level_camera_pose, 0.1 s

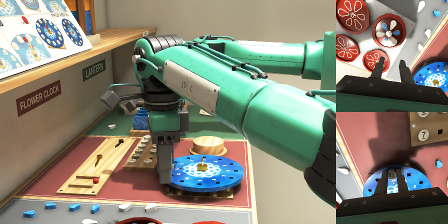R -8 384 923, 1 100 0, 16 0 99, 21. L -15 299 681, 0 100 0, -11 0 99, 36. Base. Camera 435, -1 26 96, 100 3 0
R498596481501600500516500599021 L496575420500600500489500599036 B500500500

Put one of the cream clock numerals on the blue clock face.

R498596481501600500516500599036
